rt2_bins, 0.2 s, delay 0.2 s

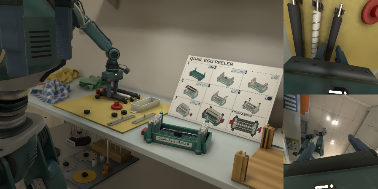R 303 -373 1243, 0 0 -100, 0 -100 0, 110. L 128 642 889, 0 0 -100, -50 -86 0, 35. Base. Camera 481 -707 1304, -14 95 -28, 99 16 4

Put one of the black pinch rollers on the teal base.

0 128 128 128 128 128 128 0 128 128 128 128 128 128 255 128 128 128
